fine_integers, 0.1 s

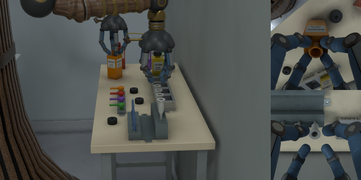R 592 -247 175, 0 0 -100, 71 71 0, 41, tips 0 -31 179, 30 0 179, 0 30 179, -30 0 179. L 430 287 142, 0 0 -100, -17 99 0, 32, tips 0 26 179, 26 0 179, 0 -26 179, -26 0 179. Base. Camera 458 -1734 656, 3 94 -34, 100 -4 -1
59232,-24713,17480,12012,29026,-3,4128,0,-3063,17859,3026,2,17893,1,3025,17894,-3026,2,17894,42963,28731,14187,2612,-31261,9,3179,0,2556,17892,2586,-1,17889,0,-2583,17889,-2611,-1,17886,0,0,0

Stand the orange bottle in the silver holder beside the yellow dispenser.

59253,-24733,17469,12015,29030,-11,4110,0,-3073,17859,3034,2,17921,1,3033,17922,-3031,2,17922,42966,28723,14187,2611,-31260,6,2369,0,2069,17893,2100,-1,17890,0,-2097,17890,-2126,0,17886,2,-5,2
